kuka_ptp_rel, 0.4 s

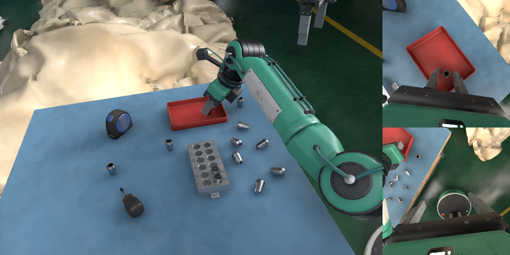R joints 82 8 -64 83 78 -114 71, 603 27 219, 0 0 -100, 0 -100 0, 110. L joints 55 24 -47 76 35 -80 34, 797 209 31, 50 0 -87, 0 -100 -1, 36. Torso joints 574. Camera 388 816 545, 49 -61 -62, -82 -57 -7

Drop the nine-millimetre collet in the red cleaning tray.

L: PTP_REL {A1 2.74, A2 2.55, A3 2.41, A4 0.99, A5 3.50, A6 -4.10, A7 -3.07}
L: GRIP(39.6)
